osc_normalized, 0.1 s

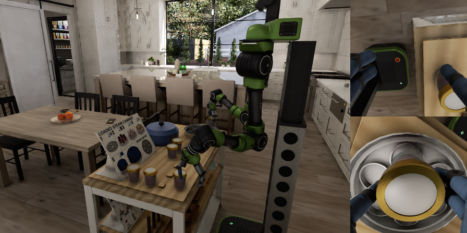R 412 -473 944, -2 2 -100, -59 81 2, 57, tips 0 -37 145, 12 37 147, -12 37 147. L 293 437 940, -2 1 -100, 98 -18 -2, 83, tips 0 51 146, 12 -50 146, -12 -49 146. Base. Camera 16 1293 1516, 36 -88 -29, -92 -38 0

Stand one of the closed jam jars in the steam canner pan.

[0.000, -0.007, -0.085, 0.007, 0.007, 0.000, 0.32, 0.000, 0.000, 0.000, 0.000, 0.000, 0.000, 0.000, 0.000, 0.000, 0.000, 0.000, 0.000, 0.000, 0.000, 0.000, -0.33, 0.000, 0.000, 0.000, 0.000, 0.000, 0.000, 0.000, 0.000, 0.000, 0.000, 0.000, 0.000]
